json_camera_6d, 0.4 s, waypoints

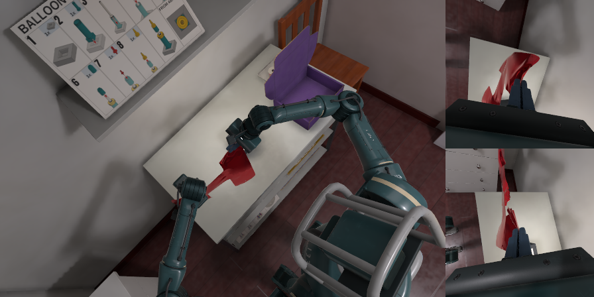R 29 -1 1010, -43 44 79, -72 -70 0, 2. L -121 154 974, -19 19 96, -71 -70 0, 2. Base. Camera 1247, -20 -42 -88
{"right": {"position": [0.029, -0.001, 1.010], "rotation": [-0.549, 0.568, -0.613, -0.718, -0.696, -0.002], "gripper": 0.002}, "left": {"position": [-0.121, 0.154, 0.974], "rotation": [-0.677, 0.685, -0.268, -0.711, -0.703, 0.002], "gripper": 0.002}, "base": [0.000, 0.000, 0.000]}

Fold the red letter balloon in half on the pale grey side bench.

{"right": {"position": [-0.020, -0.015, 1.027], "rotation": [-0.529, 0.586, -0.613, -0.714, -0.699, -0.052], "gripper": 0.000}, "left": {"position": [-0.170, 0.140, 0.992], "rotation": [-0.678, 0.686, -0.264, -0.717, -0.696, 0.030], "gripper": 0.000}, "base": [0.000, 0.000, 0.000]}
